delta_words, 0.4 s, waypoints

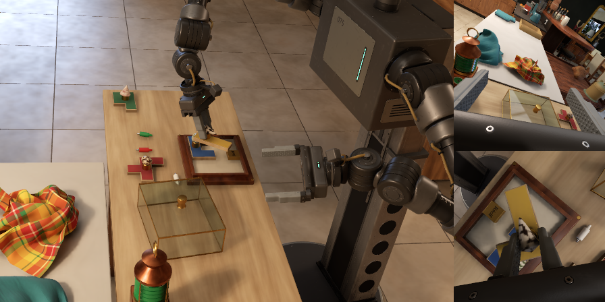R 78 1055 1570, 35 92 -17, -45 1 -90, 25. L 207 876 1165, -98 18 -2, -7 -27 96, 110. Base. Camera 1175, 8 58 81, 99 -13 0

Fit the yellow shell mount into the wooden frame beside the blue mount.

R right 10 down 36 near 50 ccw 30 close 25 L right 0 tipaway 0 B500500500
